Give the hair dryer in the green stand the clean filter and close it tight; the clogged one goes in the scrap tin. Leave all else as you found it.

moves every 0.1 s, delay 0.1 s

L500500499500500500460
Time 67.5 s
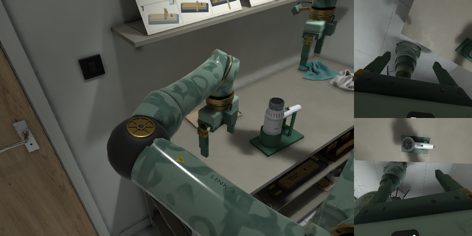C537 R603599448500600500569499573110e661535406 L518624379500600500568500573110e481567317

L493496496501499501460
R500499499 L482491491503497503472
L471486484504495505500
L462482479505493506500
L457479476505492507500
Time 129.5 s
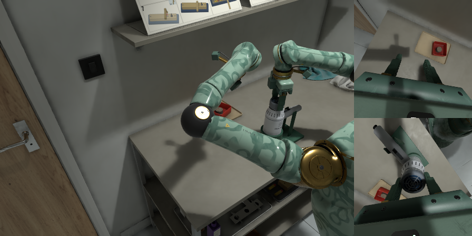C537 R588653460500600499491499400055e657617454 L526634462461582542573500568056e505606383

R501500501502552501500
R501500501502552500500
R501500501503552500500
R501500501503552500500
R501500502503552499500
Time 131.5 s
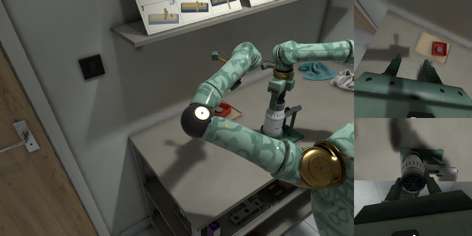C537 R588653460499600498577502563055e659603450 L526635462461582542573500568056e505606383

R502500501503552499500e498499499
R502500501503551499500e498498498
R502500502502543498500
R502500502502533498500
R503500501503519498500
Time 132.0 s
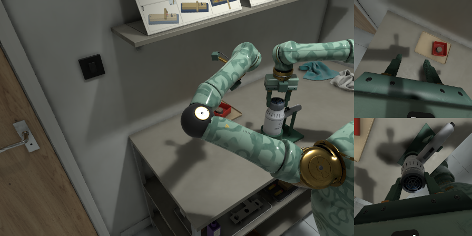C537 R587654460498600498598501480055e659602450 L526635462461582542573500568056e505606383

hold
hold
hold
R501500500500500500500
hold
hold
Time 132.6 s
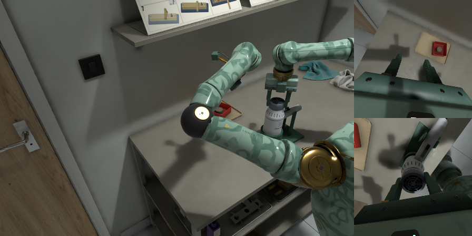C537 R588654461498600499595502468055e660600449 L526634462461582542573500568056e505606383

hold
R500500499501499500514
hold
hold
hold
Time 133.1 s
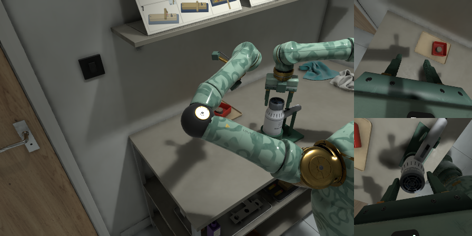C537 R588654461498600499595502469069e660600449 L526634462461582542573500568056e505606383

hold
R502499500501490498500e497507503
R502499500501477497500
R501500500500464498500e497518508
R500500499499454499500
R500500500499449499500
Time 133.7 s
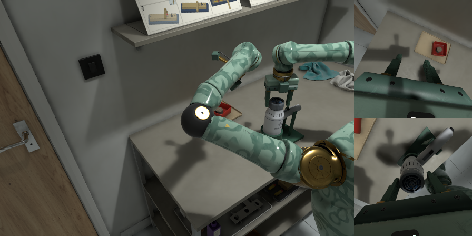C537 R588654461500600500600500500069e659605451 L526634462461582542573500568056e505606383

R500499499500448499500
R500499498500448499500
R500500499499448499500
R500500500499448499500
R500500499499448499500
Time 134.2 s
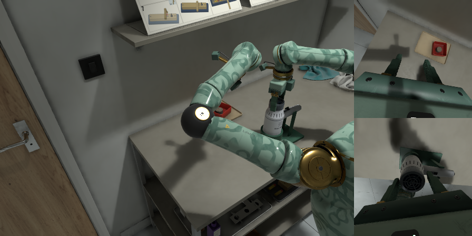C537 R588654461500600500556500583069e658615454 L526634462461582542573500568056e505607383

R500499499500449499500
R500499499500449499500e498509500
R500500499500448499500e501503500
R501500499499448499500e501500500
R501500500499448499500e501499500
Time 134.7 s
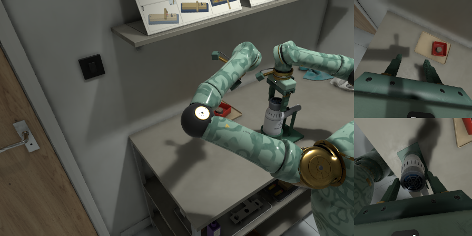C537 R588654461500600500463500593069e656621455 L526634462461582542573500568056e505606383

R500499500500448499500e501499500
R500499499500448499500e501500500
R500499499499448499500e501500500
R500499500499456499500e500498499
R501500499500467499500e502499500
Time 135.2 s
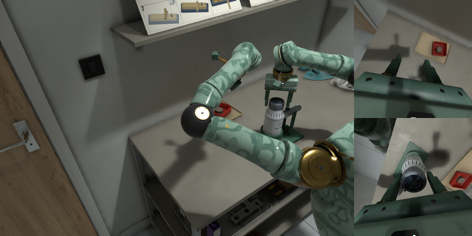C537 R588654461500600500402500521069e656620455 L526634462461582542573500568056e505606383

R501500499500480500500
R500500500500492500500
hold
R500499499500500500460
R501499499500500500460
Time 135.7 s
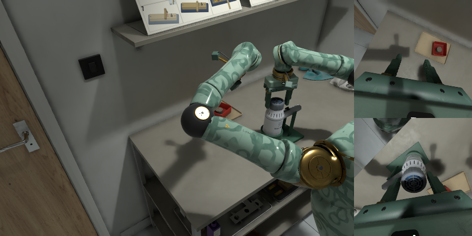C537 R588654461500600500401500488069e656620455 L526634462461582542573500568056e505606383

R501499500500500500490
R500499500500500500490
R500499499500501500490
R501500499500510500500
R501500499501523501500
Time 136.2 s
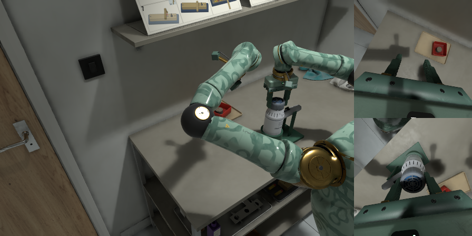C537 R588654461500600500401500488056e656620455 L526634462461582542573500568056e505606383

R501500500501536501500
R501500500501546501500
R501500500501551501500
R501500500501553500500
R501500500501553501500
